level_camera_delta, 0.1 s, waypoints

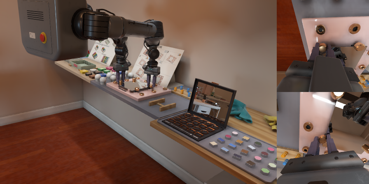R 107 486 1527, 0 100 0, -91 0 43, 27. L -99 486 1589, 0 100 0, 89 0 46, 27. Base. Camera 543, 2 33 94, 100 -5 0

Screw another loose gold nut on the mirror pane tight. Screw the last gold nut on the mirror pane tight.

R500499501500548500510 L500499500500548500510 B500500500
